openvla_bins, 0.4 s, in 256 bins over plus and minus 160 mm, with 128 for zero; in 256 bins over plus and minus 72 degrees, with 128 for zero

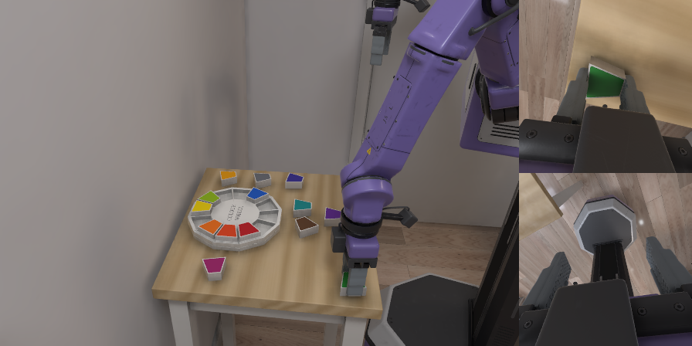R 319 -313 1108, 1 85 52, 40 -48 78, 94. L 174 199 787, 1 85 52, 0 -52 85, 41. Camera 606, -1 -85 -52

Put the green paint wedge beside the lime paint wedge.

128 128 128 128 128 128 255 120 96 119 128 137 134 75
